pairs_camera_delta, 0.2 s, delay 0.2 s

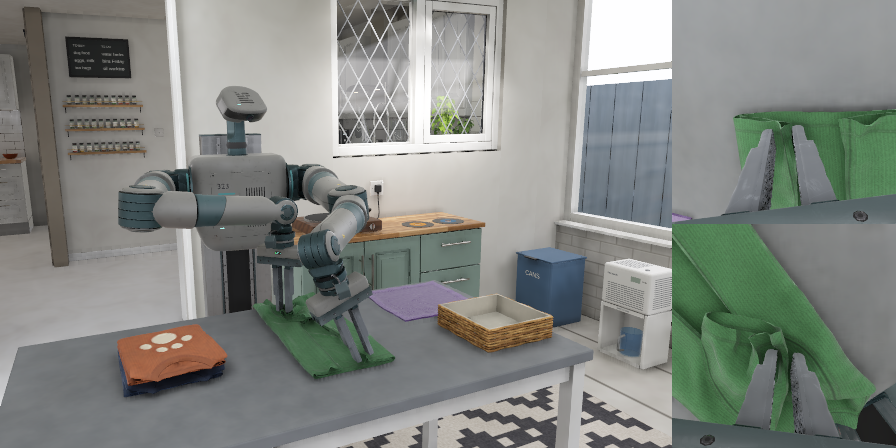R -138 219 1426, 2 98 18, -93 -5 37, 16. L 56 276 1157, 35 87 33, -83 46 -32, 20. Base. Camera 517, -1 -98 -19

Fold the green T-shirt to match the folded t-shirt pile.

R: position x=-9 y=-1 z=+3 rotation rx=+0.0 ry=+0.1 rz=+0.0 grip=+4 | L: position x=-9 y=+0 z=-5
